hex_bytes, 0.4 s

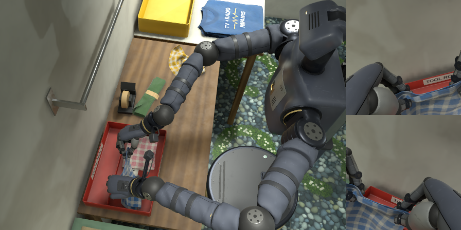R -137 1116 549, -17 92 -36, -98 -13 13, 0, tips 14 37 126, 25 49 125, 7 51 127, -10 43 56, -22 42 51. L -154 1120 444, -13 92 38, 99 13 2, 0, tips 15 -39 125, 25 -51 126, 6 -51 126, -10 -43 56, -22 -42 51. Base. Camera 2099, 3 84 54, 100 -3 0

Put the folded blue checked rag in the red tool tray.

79089795478186572DFFF80080080080080080080080080080080080080080080077577093B88480B8BFFFF800800800800800800800800800800800800800800800800800800
